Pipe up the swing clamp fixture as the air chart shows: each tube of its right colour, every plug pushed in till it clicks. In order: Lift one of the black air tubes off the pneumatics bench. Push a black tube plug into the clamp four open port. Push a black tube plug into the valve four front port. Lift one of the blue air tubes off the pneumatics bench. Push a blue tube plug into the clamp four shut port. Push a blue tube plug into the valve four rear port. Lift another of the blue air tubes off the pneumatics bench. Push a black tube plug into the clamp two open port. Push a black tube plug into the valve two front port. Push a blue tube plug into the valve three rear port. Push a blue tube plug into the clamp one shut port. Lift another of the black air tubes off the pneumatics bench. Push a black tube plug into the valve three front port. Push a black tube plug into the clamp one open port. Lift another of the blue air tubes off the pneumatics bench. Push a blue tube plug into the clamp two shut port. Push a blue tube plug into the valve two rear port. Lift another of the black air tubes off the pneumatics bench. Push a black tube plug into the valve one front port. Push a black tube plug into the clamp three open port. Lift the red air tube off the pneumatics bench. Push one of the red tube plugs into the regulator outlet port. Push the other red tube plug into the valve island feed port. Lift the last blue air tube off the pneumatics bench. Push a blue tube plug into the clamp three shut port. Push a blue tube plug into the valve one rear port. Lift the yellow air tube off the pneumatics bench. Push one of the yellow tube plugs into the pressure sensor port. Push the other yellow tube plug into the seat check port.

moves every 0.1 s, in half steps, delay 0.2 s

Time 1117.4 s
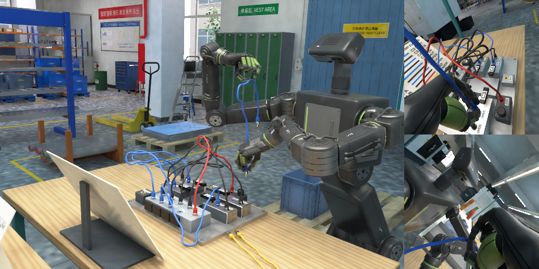C513 R544528590537578450572442462000t517537607i520551609m506545563r490543556l478542551e519571648 L542608582492596527599510492007t515466624i524445625m506444625r490457556l478458551e580570490

R484544496 L485544494500498506500e506524500
R487546490 L487546489500498504500
R488544487 L486544486500500504500
R487542484 L486544486
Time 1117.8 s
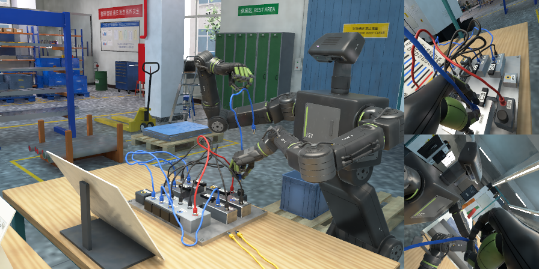C513 R539538590537579451572442462000t517537607i520551609m506545563r490543556l478542551e521578651 L538617581489596526599514493007t515466624i524445625m506444625r490457556l478458551e581575490

R489536485 L488536487499500502500
R492526488 L492526488
R496512494 L497514492t501487496i499508497m500506497
Lt501486495i498508497m500507497
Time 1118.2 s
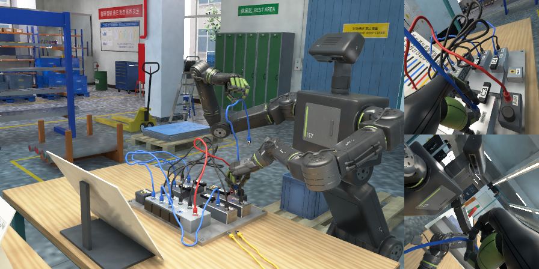C513 R536547587537579451572442462000t517537607i520551609m506545563r490543556l478542551e523583650 L534626579488596526599515492007t515466624i524445625m506444625r490457556l478458551e584580489

Lt502484495i498509497m499508497
R505498498
hold
Lt502483494m500508496
